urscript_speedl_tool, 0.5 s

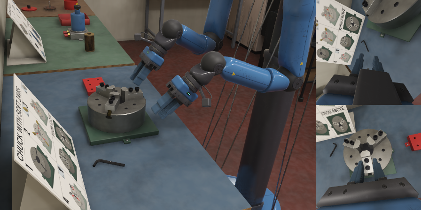R -49 516 1110, -55 81 -23, -35 3 94, 28. L 38 526 902, -69 70 -17, 59 68 42, 30. Base. Camera 685, 3 49 87, 100 -6 0

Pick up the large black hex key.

speedl(in_tool([0.027, 0.164, 0.012, 0.30, 0.36, 0.53]), a=5) # right
rq_move(179) # right
speedl(in_tool([-0.016, -0.018, 0.068, -0.12, 0.08, -1.73]), a=5) # left
rq_move(174) # left
set_base([0.000, 0.000, 0.000])
